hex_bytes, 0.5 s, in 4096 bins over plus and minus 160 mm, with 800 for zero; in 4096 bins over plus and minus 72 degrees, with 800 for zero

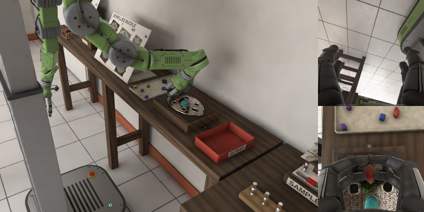R 92 639 1129, -28 85 44, 83 -1 55, 1, tips 18 -12 128, 18 5 127, -18 14 127, -18 -17 127. L -653 888 1360, -33 94 -12, 73 17 -67, 126, tips 18 74 147, 18 -74 147, -18 -74 147, -18 74 147. Base. Camera 1478, 2 53 85, 100 -3 0

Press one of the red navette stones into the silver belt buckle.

84780C7848037F97FCDB38007988218008AB83380089A83580075383A8088067F9800800800000800800800800800800800800800800800800800800800
